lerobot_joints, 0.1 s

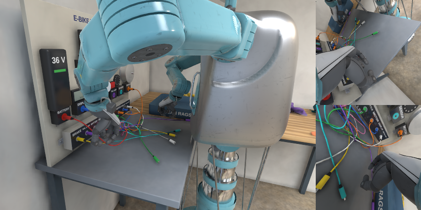R joints 71 26 -115 131 34 -115 126, 290 -165 67, -15 -27 -95, 94 -34 -5, 12, tips 17 28 106, 17 66 107, 6 43 74. L joints 105 70 -123 116 96 -51 -63, 387 313 131, 18 28 -94, 13 94 31, 13, tips 18 -28 106, 18 -66 108, 6 -44 74. Torso joints 338. Base. Camera 92 743 429, 26 -92 -30, -96 -29 4
{"right_j1.pos": 71.2, "right_j2.pos": 25.5, "right_j3.pos": -115.3, "right_j4.pos": 131.2, "right_j5.pos": 34.2, "right_j6.pos": -115.3, "right_j7.pos": 125.8, "right_grip.pos": 13, "right_thumb_x.pos": 17.4, "right_thumb_y.pos": 27.7, "right_thumb_z.pos": 106.5, "right_index_x.pos": 17.4, "right_index_y.pos": 66.1, "right_index_z.pos": 107.5, "right_middle_x.pos": 6.3, "right_middle_y.pos": 43.5, "right_middle_z.pos": 73.7, "left_j1.pos": 105.0, "left_j2.pos": 70.3, "left_j3.pos": -122.6, "left_j4.pos": 115.6, "left_j5.pos": 96.0, "left_j6.pos": -50.7, "left_j7.pos": -63.2, "left_grip.pos": 13, "left_thumb_x.pos": 17.6, "left_thumb_y.pos": -27.5, "left_thumb_z.pos": 106.5, "left_index_x.pos": 17.6, "left_index_y.pos": -66.4, "left_index_z.pos": 107.7, "left_middle_x.pos": 6.4, "left_middle_y.pos": -43.7, "left_middle_z.pos": 74.4, "t1.pos": 337.8, "forward.pos": 0.0, "left.pos": 0.0, "turn_left.pos": 0.0}

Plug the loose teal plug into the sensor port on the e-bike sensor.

{"right_j1.pos": 74.6, "right_j2.pos": 18.6, "right_j3.pos": -119.4, "right_j4.pos": 127.8, "right_j5.pos": 45.7, "right_j6.pos": -115.6, "right_j7.pos": 141.5, "right_grip.pos": 13, "right_thumb_x.pos": 18.0, "right_thumb_y.pos": 27.8, "right_thumb_z.pos": 106.7, "right_index_x.pos": 17.4, "right_index_y.pos": 66.6, "right_index_z.pos": 107.5, "right_middle_x.pos": 6.3, "right_middle_y.pos": 44.3, "right_middle_z.pos": 73.2, "left_j1.pos": 105.0, "left_j2.pos": 70.3, "left_j3.pos": -122.6, "left_j4.pos": 115.6, "left_j5.pos": 96.1, "left_j6.pos": -50.6, "left_j7.pos": -63.3, "left_grip.pos": 13, "left_thumb_x.pos": 17.6, "left_thumb_y.pos": -27.9, "left_thumb_z.pos": 106.3, "left_index_x.pos": 17.7, "left_index_y.pos": -66.6, "left_index_z.pos": 107.5, "left_middle_x.pos": 6.4, "left_middle_y.pos": -43.8, "left_middle_z.pos": 74.5, "t1.pos": 337.7, "forward.pos": 0.1, "left.pos": 0.0, "turn_left.pos": 0.0}
